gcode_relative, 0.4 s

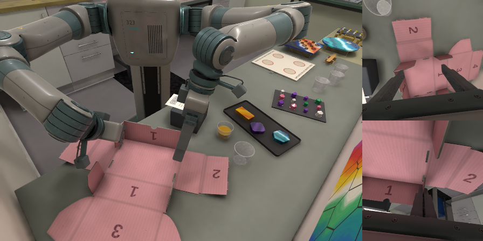R 576 -71 50, -59 18 -79, -28 -96 -1, 2. L 677 125 124, 14 -21 -97, 95 -24 19, 110. Base. Camera 1047 75 550, -73 8 -68, 7 100 5

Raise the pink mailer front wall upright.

T1 G91 G1 X0.0 Y0.0 Z0.0 A0.0 B0.0 C0.0 S0.0
T2 G91 G1 X0.1 Y0.6 Z-21.7
